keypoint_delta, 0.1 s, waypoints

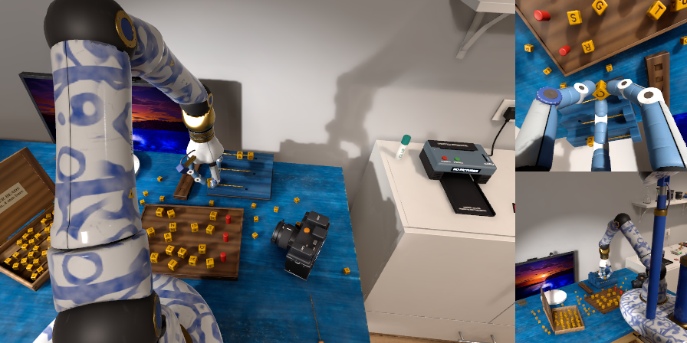R -110 611 623, 6 100 1, -53 2 85, 18, tips 0 -17 146, 14 8 146, -15 9 147. Base. Camera 731, 2 68 73, 100 -3 0

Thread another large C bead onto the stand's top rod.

R567498560492502529491500486t500503499i495497497m506497497 B501500500
